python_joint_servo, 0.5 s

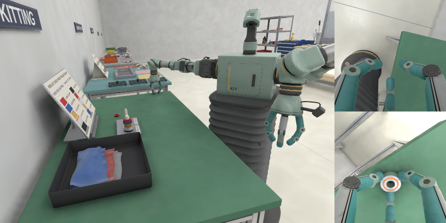R joints 99 136 -87 59 -139 115 -11, -170 -772 16, -1 0 -100, 26 97 -1, 34, tips 0 -23 146, 21 12 146, -24 14 146. L joints 130 42 -127 116 -98 79 42, 468 220 140, 17 0 -99, 99 0 17, 38, tips 0 27 146, 23 -13 146, -23 -13 146. Torso joints 312. Base. Camera 1137 245 481, -77 -53 -37, -55 83 -5
right.servo_j([1.736, 2.374, -1.525, 1.024, -2.430, 2.012, -0.195])
right.gripper.move(0.034)
right.move_thumb(0.000, -0.023, 0.146)
right.move_index(0.021, 0.012, 0.146)
right.move_middle(-0.024, 0.014, 0.146)
left.servo_j([2.276, 0.727, -2.218, 2.030, -1.713, 1.382, 0.729])
left.gripper.move(0.038)
left.move_thumb(0.000, 0.027, 0.146)
left.move_index(0.023, -0.013, 0.146)
left.move_middle(-0.023, -0.013, 0.146)
torso.move(0.312)
base.move(0.000, 0.000, 0.000)

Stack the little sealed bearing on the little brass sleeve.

right.servo_j([1.702, 2.372, -1.503, 1.029, -2.417, 2.029, -0.198])
right.gripper.move(0.019)
right.move_thumb(0.000, -0.016, 0.143)
right.move_index(0.012, 0.007, 0.142)
right.move_middle(-0.013, 0.008, 0.142)
left.gripper.move(0.037)
left.move_thumb(0.000, 0.028, 0.146)
left.move_middle(-0.024, -0.013, 0.146)
